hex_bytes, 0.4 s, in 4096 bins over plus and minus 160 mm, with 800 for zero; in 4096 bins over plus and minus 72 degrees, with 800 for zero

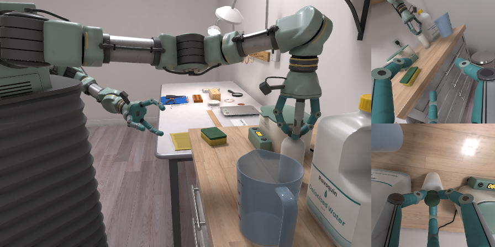R 262 252 603, 0 100 0, 32 0 95, 23, tips 0 -22 145, 16 9 144, -16 9 143. L -116 314 858, 74 17 -65, -66 0 -75, 97, tips 0 57 146, 49 -28 147, -49 -28 147. Camera 394, -1 35 94, 100 3 0

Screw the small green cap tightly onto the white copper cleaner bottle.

7F08027F88067F5C31F0D800800800800800800800800800800800800800800800505800800800800800800800800800
